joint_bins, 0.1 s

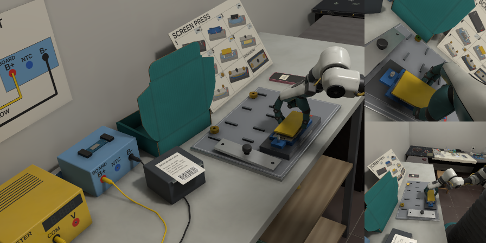R joints -13 18 117 0 -70 30, 376 -332 66, 1 0 -100, 94 -34 1, 53, tips 15 10 125, 23 78 125, 6 79 125, -10 43 56, -22 41 51. Torso joints 444. Base. Camera 280 760 771, 31 -79 -53, -95 -29 -12

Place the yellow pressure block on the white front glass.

130 126 125 125 128 128 102 128 128 128 128 128 128 128 128 128 128 128 128 128 128 128 128 128 128 128
